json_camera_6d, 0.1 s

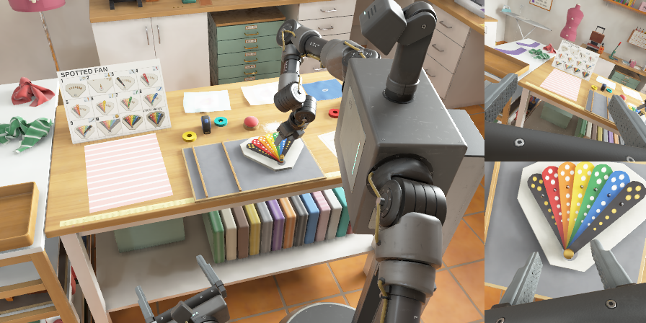R 158 -83 1649, -27 45 85, 79 -39 47, 59. L -128 212 789, -49 -50 71, 86 -39 32, 110. Camera 1152, 1 -76 -65
{"right": {"position": [0.158, -0.083, 1.649], "rotation": [-0.546, -0.800, 0.251, 0.792, -0.394, 0.466], "gripper": 0.059}, "left": {"position": [-0.128, 0.212, 0.789], "rotation": [-0.116, -0.772, -0.624, 0.865, -0.387, 0.319], "gripper": 0.110}}

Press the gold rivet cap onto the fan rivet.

{"done": true}
